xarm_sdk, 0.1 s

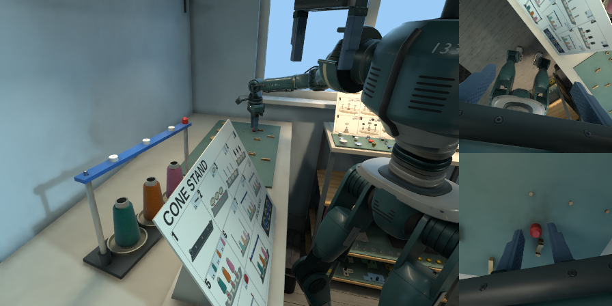R 39 -740 853, -3 -1 -100, -19 -98 1, 34. L 352 -9 1257, 0 0 -100, 0 -100 0, 110. Base. Camera 689 363 1295, -38 -82 -42, -91 41 3
right.set_servo_cartesian([39.2, -740.0, 853.2, 179.3, 1.3, -11.0])
right.set_gripper_position(266)
left.set_servo_cartesian([352.1, -9.0, 1257.2, 180.0, 0.0, 0.0])
left.set_gripper_position(850)
base.move(0.0, 0.0, 0.0)

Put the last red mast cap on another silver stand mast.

right.set_servo_cartesian([39.2, -739.7, 846.9, 179.2, 1.3, -10.9])
left.set_servo_cartesian([352.0, -8.8, 1257.2, 180.0, 0.0, 0.0])
base.move(-0.1, 0.0, 0.0)
